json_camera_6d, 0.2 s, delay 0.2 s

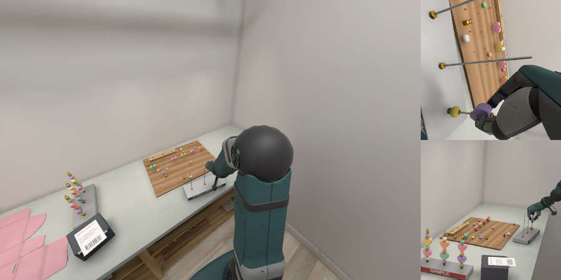R 36 182 814, 38 45 81, -73 -39 56, 2, tips 16 34 124, 16 58 126, 6 44 67. Base. Camera 717, 0 -82 -57
{"arm": {"position": [0.036, 0.182, 0.814], "rotation": [-0.570, 0.803, -0.175, -0.727, -0.394, 0.563], "gripper": 0.002, "thumb": [0.016, 0.034, 0.124], "index": [0.016, 0.058, 0.126], "middle": [0.006, 0.044, 0.067]}, "base": [0.000, 0.000, 0.000]}

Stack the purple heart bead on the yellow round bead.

{"arm": {"position": [0.036, 0.200, 0.826], "rotation": [-0.571, 0.802, -0.176, -0.728, -0.395, 0.561], "gripper": 0.000, "thumb": [0.017, 0.039, 0.122], "index": [0.017, 0.053, 0.124], "middle": [0.006, 0.044, 0.066]}, "base": [0.000, 0.000, 0.000]}
